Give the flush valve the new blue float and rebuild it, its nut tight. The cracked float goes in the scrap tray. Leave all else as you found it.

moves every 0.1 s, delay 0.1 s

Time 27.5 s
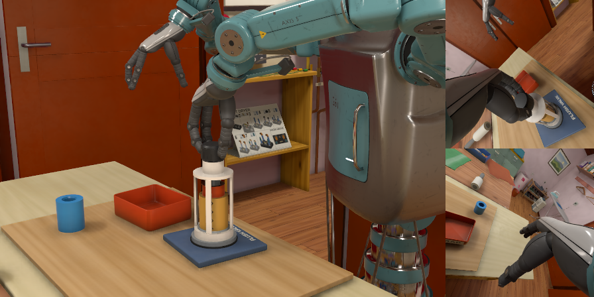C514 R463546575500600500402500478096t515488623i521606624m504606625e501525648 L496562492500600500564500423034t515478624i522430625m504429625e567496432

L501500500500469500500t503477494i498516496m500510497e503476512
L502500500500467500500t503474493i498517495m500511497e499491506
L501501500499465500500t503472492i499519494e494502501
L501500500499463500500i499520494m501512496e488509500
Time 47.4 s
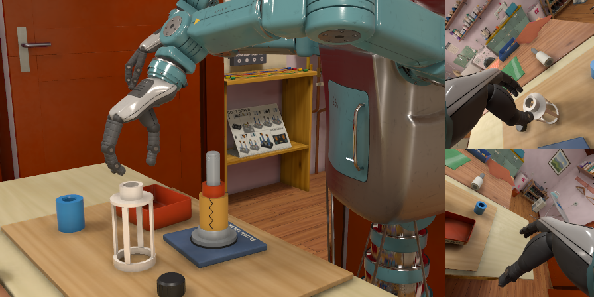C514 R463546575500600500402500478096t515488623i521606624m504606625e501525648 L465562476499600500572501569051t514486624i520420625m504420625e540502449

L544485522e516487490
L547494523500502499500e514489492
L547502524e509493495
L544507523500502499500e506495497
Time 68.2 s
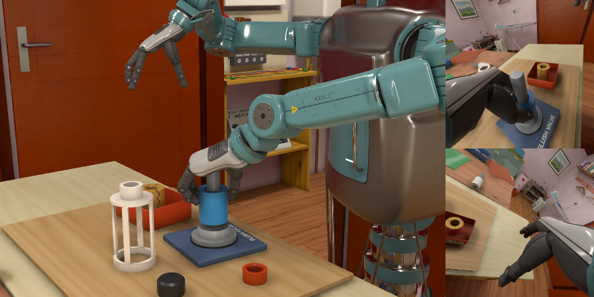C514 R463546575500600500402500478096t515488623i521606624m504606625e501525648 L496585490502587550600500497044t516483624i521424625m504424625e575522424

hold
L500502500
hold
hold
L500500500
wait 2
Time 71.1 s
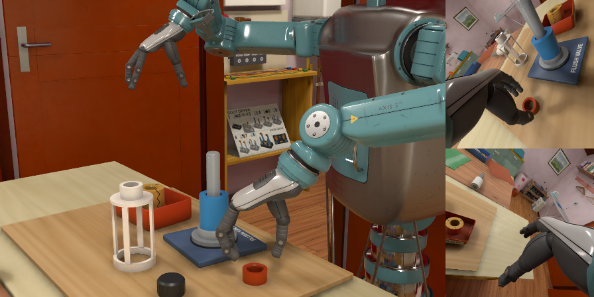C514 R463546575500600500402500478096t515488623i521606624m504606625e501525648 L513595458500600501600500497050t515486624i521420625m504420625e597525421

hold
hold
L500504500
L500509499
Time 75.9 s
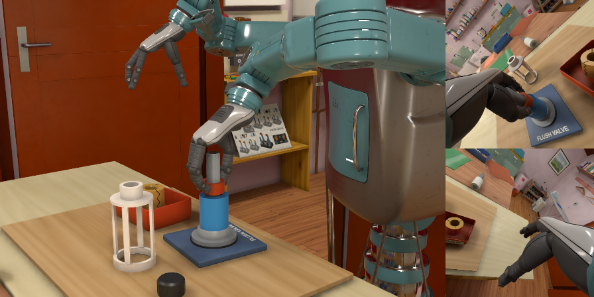C514 R464546575500600500402500478096t515488623i521606624m504606625e501525648 L496579492500600500575500566031t516475624i522430625m504429625e543512443

hold
Lt503471490i498520494
hold
hold
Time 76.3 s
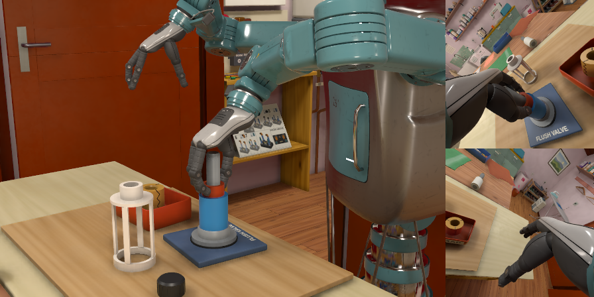C514 R464546575500600500402500478096t515488623i521606624m504606625e501525648 L496579492500600500575500566031t516475624i522430625m503429625e543512443

L500500500
hold
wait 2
Lt502470490m501511497
hold
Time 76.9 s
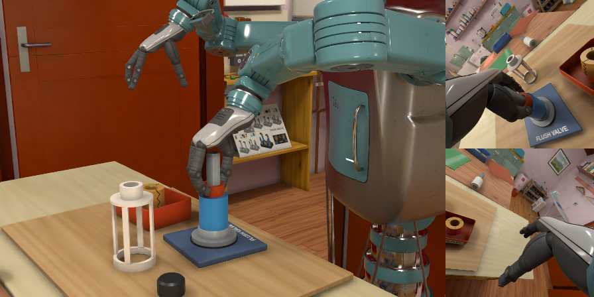C514 R464546575500600500402500478096t515488623i521606624m504606625e501525648 L496579492500600500575500566031t516475624i521429625m503429625e543511443

hold
hold
L500501500500499500500t501478493i499515496m501508497
L501501500500497500500t500494498i500504499m500502499
L501501500500496500500t500501500i500499500m500499500
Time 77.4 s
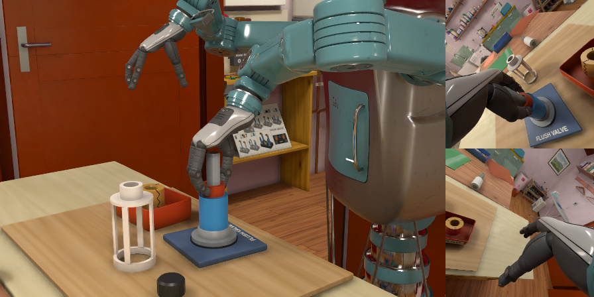C514 R464546575500600500402500478096t515488623i521606624m504606625e501525648 L496579492500600500574500567032t516476624i521429625m504429625e542512444

L500499499500497500500t500501500i500499500m500499500
L500491500500498500500t500501500i500498500m500498500
L500481500t500501500i500498500m500498500
L500468500t500507500i500494500m500494500
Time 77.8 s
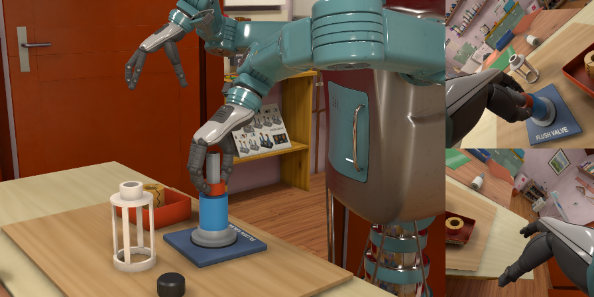C514 R463546575500600500402500478096t515488623i521606624m504606625e501525648 L496576492500600500572500569036t516478624i522427625m504427625e542511444

L500460499t500509500i500492500m500492500
Re500500500 L498459499i500494500m500495500e508478500
L493466497500498500500t499502500i500499500m501500500e506481501
L478478489500496500500e501490503
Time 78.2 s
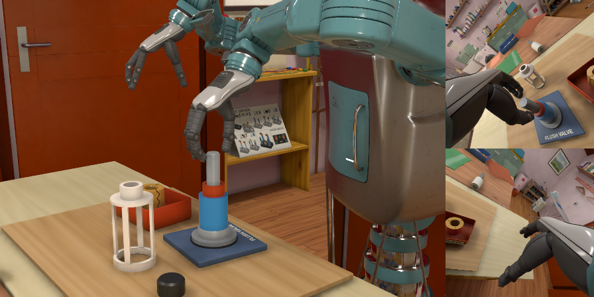C514 R464546575500600500402500478096t515488623i521606624m504606625e501525648 L495559491500600500571500570051t516486624i522420625m504420625e545502444

L463490481500494500500m500501500e495500505
L454501476500493500500e491504507
L453510475500492500500
L453516475500492500500
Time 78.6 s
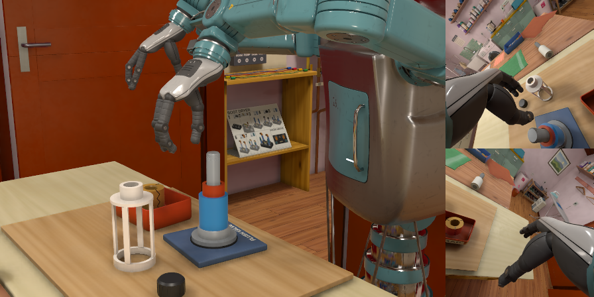C514 R463546575500600500402500478096t515488623i521606624m504606625e501525648 L480558484500600501565499576049t515485624i522421625m504421625e544502445

L456520476499492501500
L466520481499494501500
L477516488499496501500
L489509494
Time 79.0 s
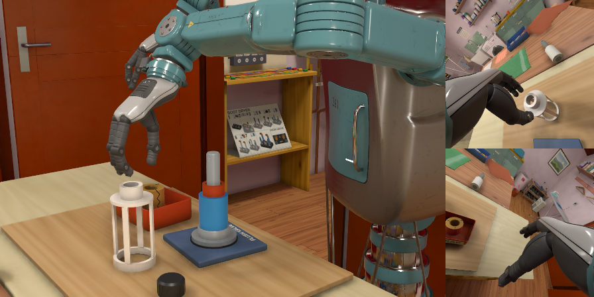C514 R463546575500600500402500478096t515488623i521606624m504606625e501525648 L463565475501600500557499582049t515485624i522421625m504421625e536509451

hold
L500500500
hold
hold
L500505500
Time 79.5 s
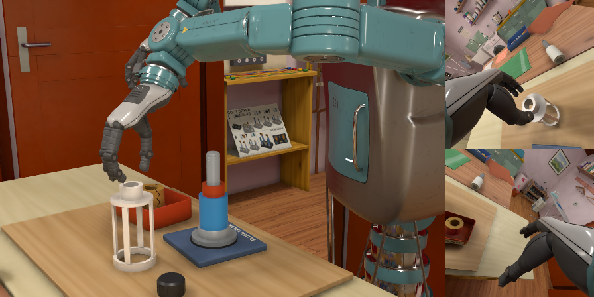C514 R463546575500600500402500478096t515488623i521606624m504606625e501525648 L462566474500600500557500582049t515485624i522421625m504421625e536509452

L500510500
L500514500e499502501
L499514500e499503501
L500512500
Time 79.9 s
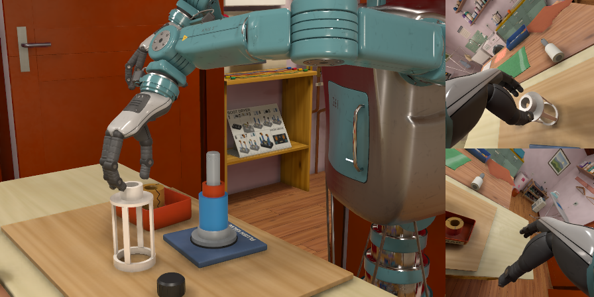C514 R463546575500600500402500478096t515488623i521606624m504606625e501525648 L462570474500600500557500582049t515485624i522421625m504421625e535511452

L500510500t500497500i500503500m500503500
L500506500t500492500i500508500m500508500
L500503500t500488500i500512500m500512500
L500502500t500489500i500511500m500510500
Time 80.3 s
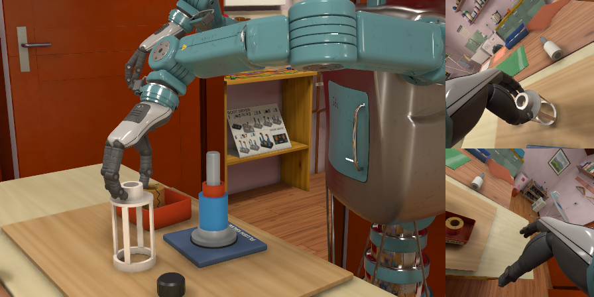C514 R463546575500600500402500478096t515488623i521606624m504606625e501525648 L462574474500600500557500582039t515481624i522426625m504426625e535512452

Lt501492499i499505499m500502499
Lt502478494i499513496m501504498
Lt504465486i499522492m501509496
Lt504464485i499524491m501511495
Lt504463484i499527490m500515495
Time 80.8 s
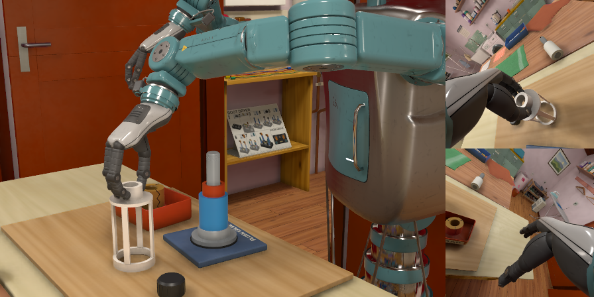C514 R463546575500600500402500478096t515488623i521606624m504606625e501525648 L462574474500600500557500582029t515475624i522430625m504430625e535513452

Li498527490
L500496500m500514496
L500488500t505465486i497525491
L501475501t504467488i499523493m501512496
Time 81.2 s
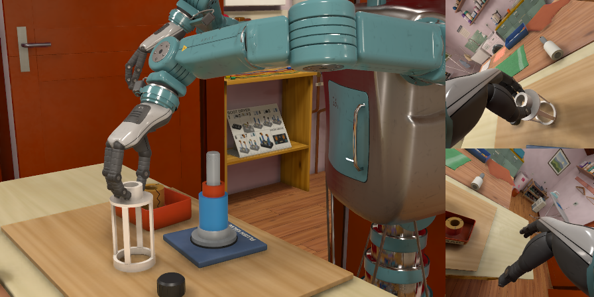C514 R463546575500600500402500478096t515488623i521606624m504606625e501525648 L462573474500600500557500582029t515475624i521430625m503431625e535512452

L502462502t504470489i500522493m501510496
L505453503t502473491i500520495m501509497e507475500
L509449504t502475492i499518495m501508497
L513450506t501477493
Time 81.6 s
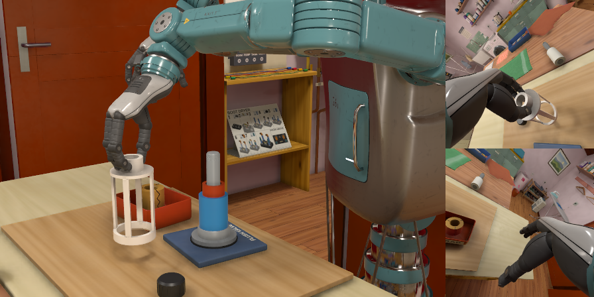C514 R463546575500600500402500478096t515488623i521606624m504606625e501525648 L463560475500600500557500582029t516475624i522430625m503431625e537506452

L516451508t501478493i498517495
L520453511
L524456513t502475492i499518494e511477501
L529462516t502471491i499520494m501509497e515472502
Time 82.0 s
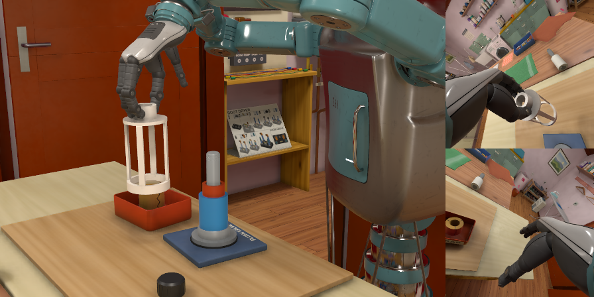C514 R463546575500600500402500478096t515488623i521606624m504606625e501525648 L471537479500600500557500582029t515476624i521430625m504432625e542494452

L535468518t503469489i499522493m501510497e520465504
L539479520t503468488e524463505
L542491522e523469504
L537502519e515483501
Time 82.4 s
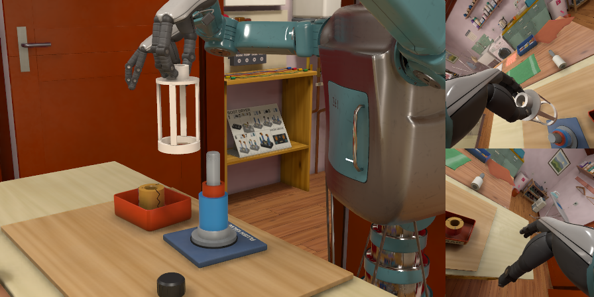C514 R463546575500600500402500478096t515488623i521606624m504606625e501525648 L484526485499600500557501582029t515475624i521431625m504432625e549483453

L526508513t503469489e507495499
L513508507e502500499
L505504503t503470489i499521493
Lt503471490
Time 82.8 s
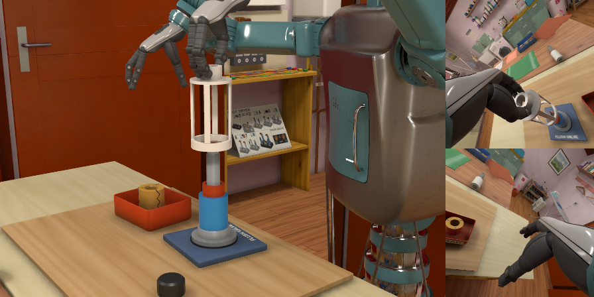C514 R463546575500600500402500478096t515488623i521606624m504606625e501525648 L495528491500600500557501582029t515475624i521430625m504431625e553479453

Lt503472491i499520494
Lm500509497
L499501500t503473491i499519494
L500508500
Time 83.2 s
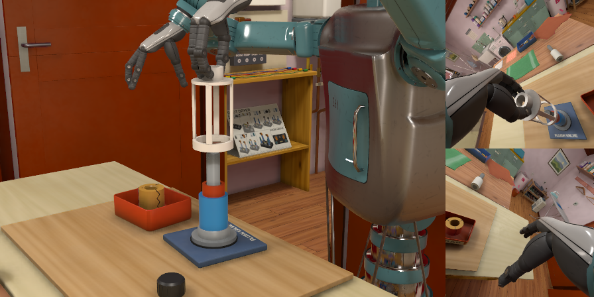C514 R463546575500600500402500478096t515488623i521606624m504606625e501525648 L496528491500600500557500582029t515475624i521430625m504432625e553479453

L500516500
L500528500
L500537500
L500539500
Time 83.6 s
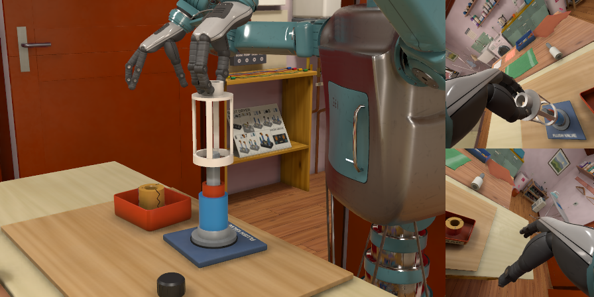C514 R464546575500600500402500478096t515488623i521606624m504606625e501525648 L496537491500600500557500582029t515475624i521430625m503432625e551481452

L500536500e490512500
L500531500e492509501
L500526501
L500523500
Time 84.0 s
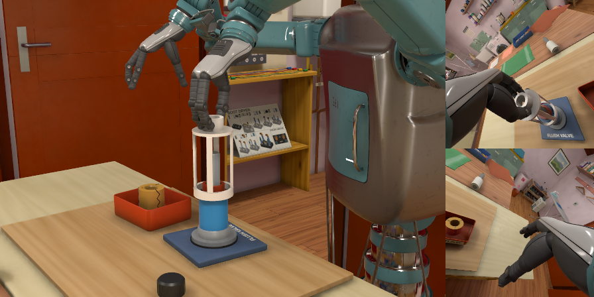C514 R464546575500600500402500478096t515488623i521606624m504606625e501525648 L496552492500600500557500582029t515475624i521430625m503432625e546487451

L500523500
L500523500
L500523500
L500521500
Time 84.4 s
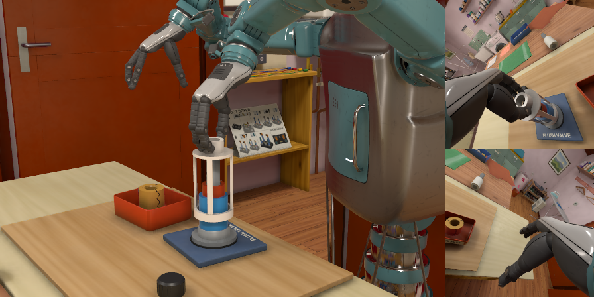C514 R464546575500600500402500478096t515488623i521606624m504606625e501525648 L496561491500600500557500582029t515475624i521430625m503432625e544491451

L500519501
L500515500
L500510500
L500505500
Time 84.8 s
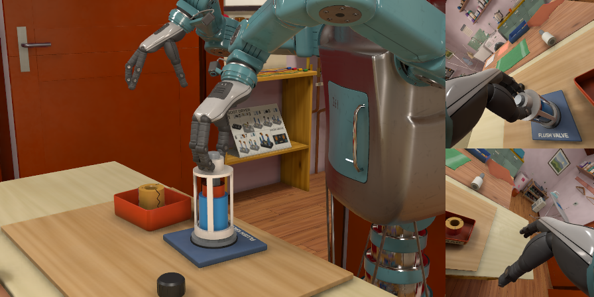C514 R463546575500600500402500478096t515488623i521606624m504606625e501525648 L496568492500600500557500582029t515475624i521430625m503432625e541495451

hold
hold
hold
L500501500500499499500t501486497i500510498m501505499
L500500500500498499500t501500500i500500501m500501500e499497503
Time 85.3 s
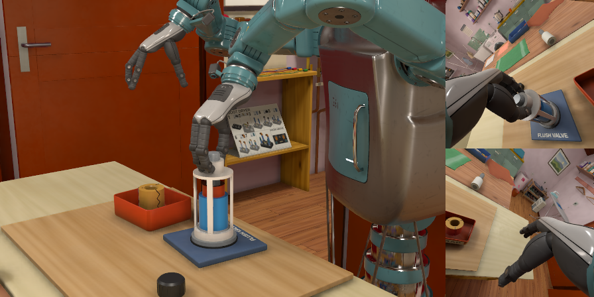C514 R464546575500600500402500478096t515488623i521606624m504606625e501525648 L496569492500600500557500582029t515476624i521430625m503432625e541496452

L500500500500497499500t500501500i500499500m500499500
L500499500500496500500t500501500i500498500m500498500
L500493500t500501500m500498500
L500484500t500502500i500498500m500497500
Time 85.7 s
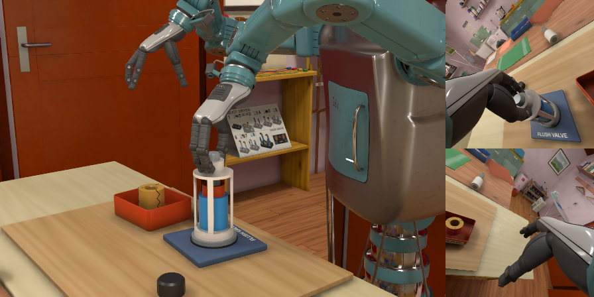C514 R463546575500600500402500478096t515488623i521606624m504606625e501525648 L496568492501600499553500585034t515478624i522428626m503429626e540495453

L500474499501499500500t500508500i499492500m500492500
L498470495501498500500t500509500i499490500m500490500
L493474482500494500500i500494500m501493500
L489484468500489500500e512495491
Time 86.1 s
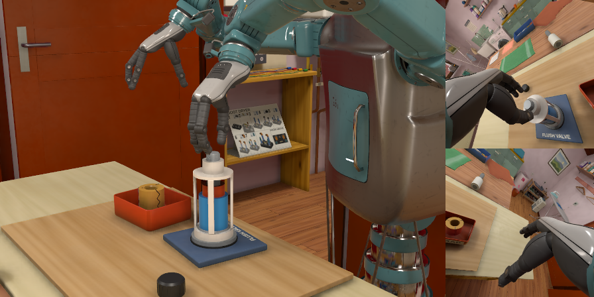C514 R464546575500600500402500478096t515488623i521606624m504606625e501525648 L495558490500600500551500586050t515486625i521420626m503421626e543491452

L485498458500486500500
L484511455500485500500
L484522456499484500500
L485529459499485500500
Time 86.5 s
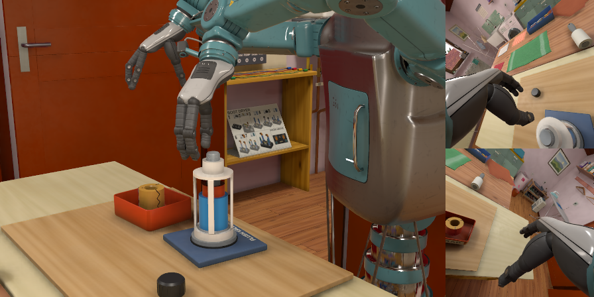C514 R464546575500600500402500478096t515488623i521606624m504606625e501525648 L489558473501600501532499595053t515487624i521419626m504419626e547492447

L487535463500485500500
L489539467500485501500e491520499
L489541470499485501500
L490542473499485501500
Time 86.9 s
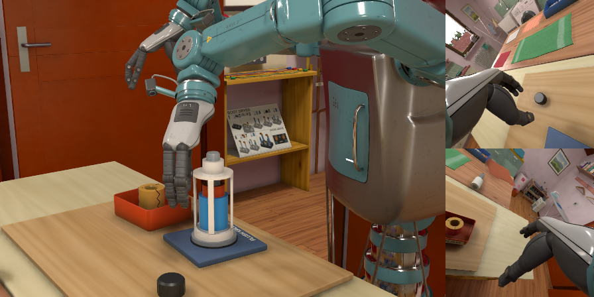C514 R463546575500600500402500478096t515488623i521606624m504606625e501525648 L484573458501600501511499599053t515487624i521419626m504419626e545501445

L492545477500485500500
L493543480500486501500
L495534487500489501500
L497523493500493501500e491513507
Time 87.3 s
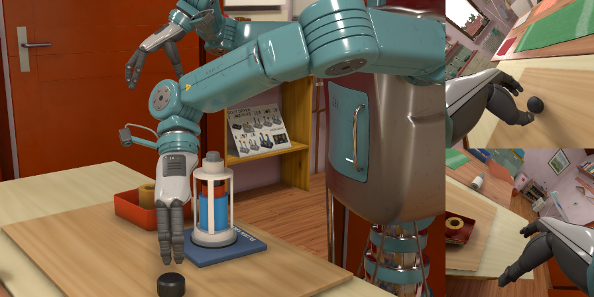C514 R463546575500600500402500478096t515488623i521606624m504606625e501525648 L480591449500600501490499599053t515487624i521419626m504419626e539512447

L499512498
L500504500499499500500
hold
hold
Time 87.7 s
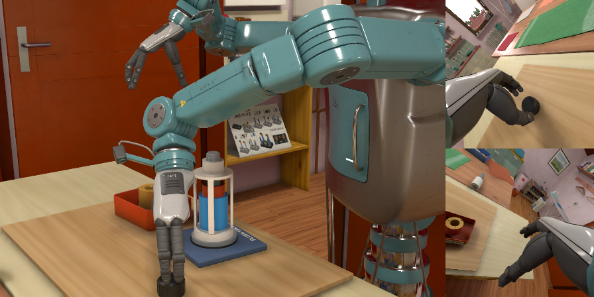C514 R464546575500600500402500478096t515488623i521606624m504606625e501525648 L480595448500600500485500599053t515487624i521419626m504419626e537516449

L500504500
L500509500e501510498
L500513500e502514497
L500514500e500513499
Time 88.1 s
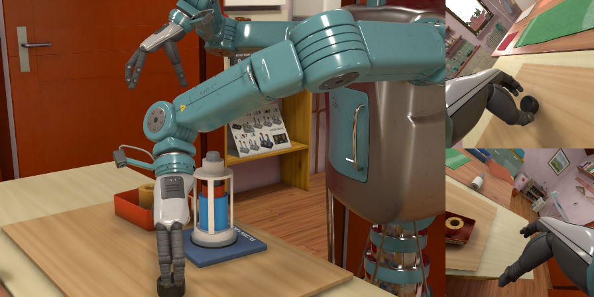C514 R463546575500600500402500478096t515488623i521606624m504606625e501525648 L480598448500600500485500599053t515487624i521419626m504419626e537518448

L500512500
L500509500t500496500i500503500m500503500
L500506500t500491500i500508500m500509500
L501504500t500491500i500509500m500509500
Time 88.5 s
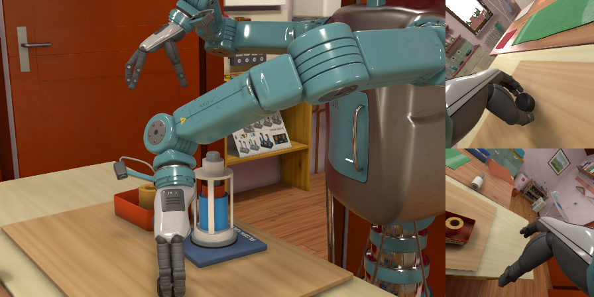C514 R463546575500600500402500478096t515488623i521606624m504606625e501525648 L480602448500600500485500599049t515486624i521421626m504421626e536522448

L500502500t501489499i499507499m500504499
Lt500499500m500502500
Lt500497499i500505499m500502499
Lt501482496i500515497m500508498
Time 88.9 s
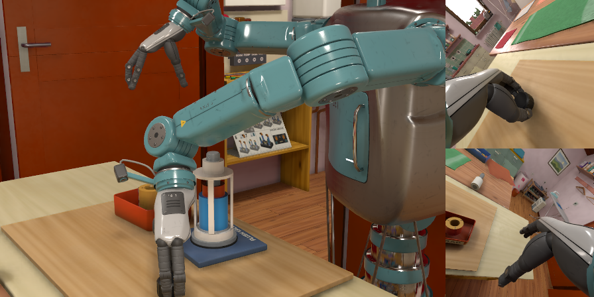C514 R463546575500600500402500478096t515488623i521606624m504606625e501525648 L480603448500600500485500599037t515480625i521427625m504427625e536523449

Lt503467489i500523493m500512496
Lt504461485i499526491m500513496
hold
L500496500i498527491m501513496
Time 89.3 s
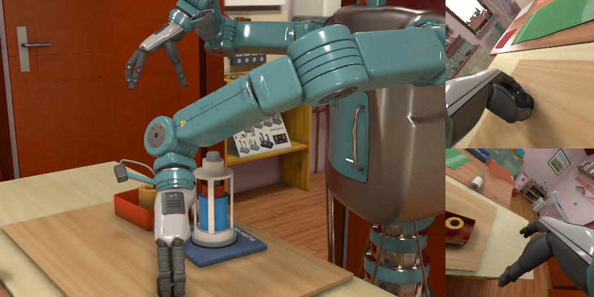C514 R463546575500600500402500478096t515488623i521606624m504606625e501525648 L480603448500600500485500599033t514478624i522429625m504430625e536523449

L500488500t505464487i498526492
L502475504500499500500t504468489i499523493m501511497
L504463509500497500500t504472491i499521494m500510497
L505455515500496500500t503476493i500518495m500508497e504476499
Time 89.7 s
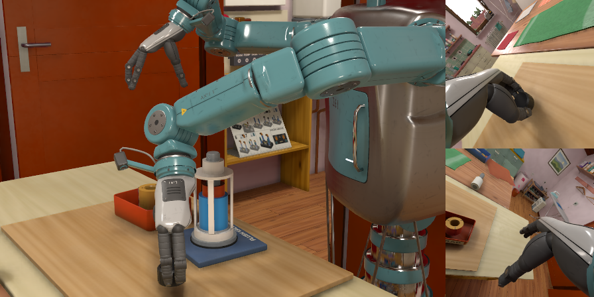C514 R463546575500600500402500478096t515488623i521606624m504606625e501525648 L480596449500600500484500599033t515478624i521429626m504430625e537520448

L507453520501496500500t502479495i499516496m500507498e502474502
L508453524501495500500t502481495i500515496m501506498e502474504
L510455526500495499500t501482496i499513497e500476507
L510457529500496499500e499472511
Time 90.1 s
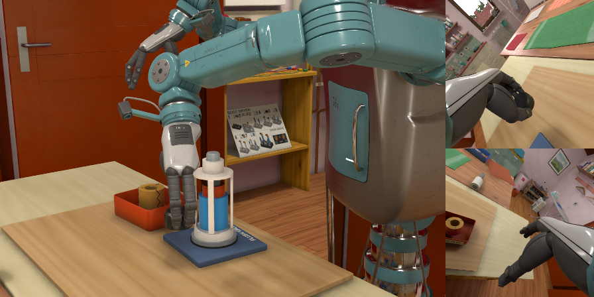C514 R464546575500600500402500478096t515488623i521606624m504606625e501525648 L484574459499600500477499597034t515479624i522429626m504430625e539507449

L511460532500496499500t502477494i499516496m500507498e499468516
L513464536500496500500t502474493i499518495m500508498e497467521
L515469540500496500500t503473492i499519495e498466525
L515477543500495499500e497470528
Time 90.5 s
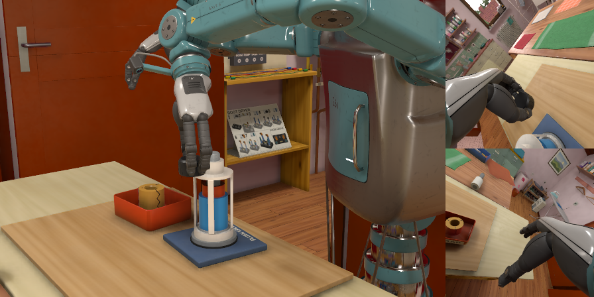C514 R463546575500600500402500478096t515488623i521606624m504606625e501525648 L488561471499600500472500596033t515478624i521429626m504430625e538497454

L516486545500495499500m501508497e495473533
L514496540500496499500t502474493i499518495e494483528
L510503529e495491520
L506506516501499500500t502476493i499517495e496496513
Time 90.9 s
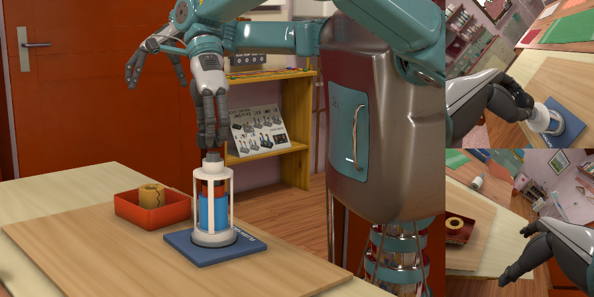C514 R464546575500600500402500478096t515488623i521606624m504606625e501525648 L495556488500600499466500594033t515478624i521429626m504430625e537486466

Lm500507498
Lt502477494
Li500516496
hold
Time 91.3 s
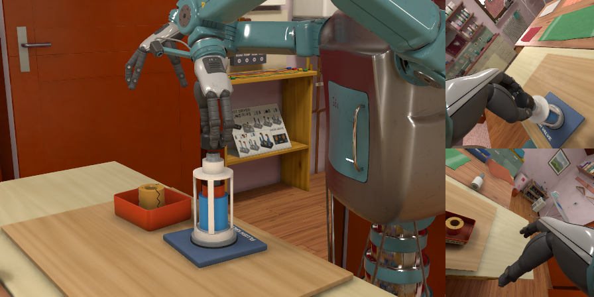C514 R464546575500600500402500478096t515488623i521606624m504606625e501525648 L496557491500600500466500594033t515479624i521429626m504430625e536485469

L500501500
L500503500
L500506500
L500508500
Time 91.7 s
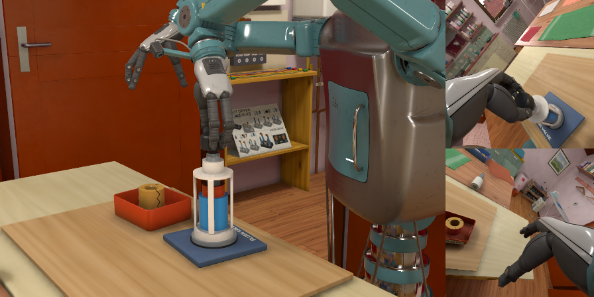C514 R464546575500600500402500478096t515488623i521606624m504606625e501525648 L496558491500600500466500594033t515478624i522429626m504430625e536485469

L500508500
L500507500
L500506500
L499504500
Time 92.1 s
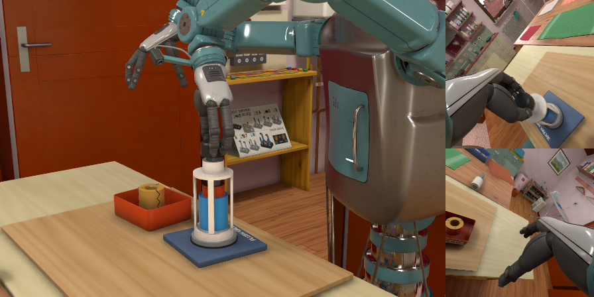C514 R463546575500600500402500478096t515488623i521606624m504606625e501525648 L496561491500600500466500594033t515478624i522429626m504430625e535487469

hold
hold
hold
L499501500500505500500
L499501500500512500500
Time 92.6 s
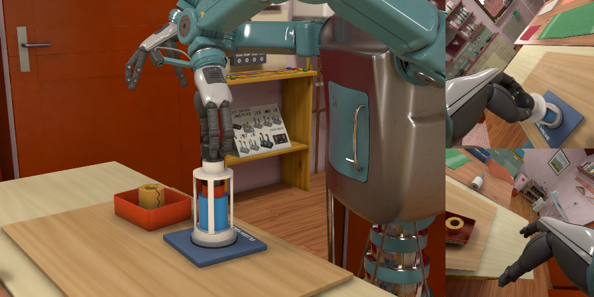C514 R464546575500600500402500478096t515488623i521606624m504606625e501525648 L496561491500600500468500595033t514478624i522429626m504430625e535487469

L499501500500522500500
L499501500500532500500
L499501501500543500500e515491483
L500501501501551500500
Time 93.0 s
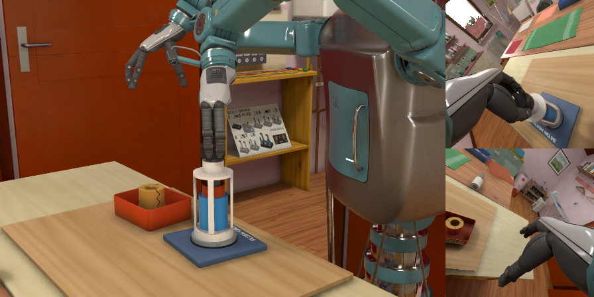C514 R464546575500600500402500478096t515488623i521606624m504606625e501525648 L496561491500600500510500599033t514478624i522429626m504430625e539484464

L500501501501555500500
L500501501500556500500e529502462
L500501501500557500500
L501501501500557500500e538513456
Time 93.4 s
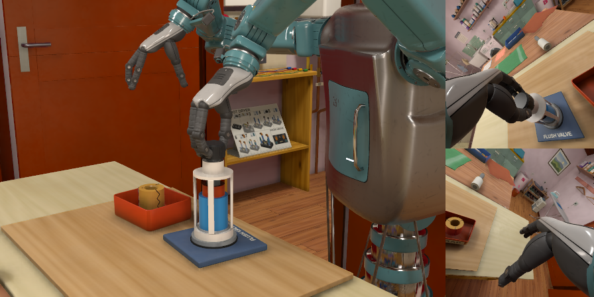C514 R464546575500600500402500478096t515488623i521606624m504606625e501525648 L496561491500600500578500562033t514478624i522429626m504430625e550485449

L501501501501556500500e538527454
L501501501500555500500
L501501500500551500500
L501502500500547500500t504477494i498516496m501507498
